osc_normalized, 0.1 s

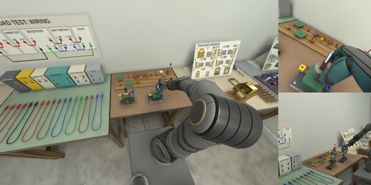R 406 -56 97, 1 39 -92, 100 -2 0, 16, tips 13 20 104, 13 59 105, 5 38 53. Base. Head -10 52. Camera 13 146 613, 61 -11 -79, -17 -99 0

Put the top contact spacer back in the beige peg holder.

[-0.001, -0.001, 0.039, 0.000, 0.000, 0.000, 0.99, 0.000, 0.000, 0.000, 0.000, 0.000, 0.000, 0.000, 0.000, 0.000, 0.000, 0.000, 0.000, 0.000, 0.000]
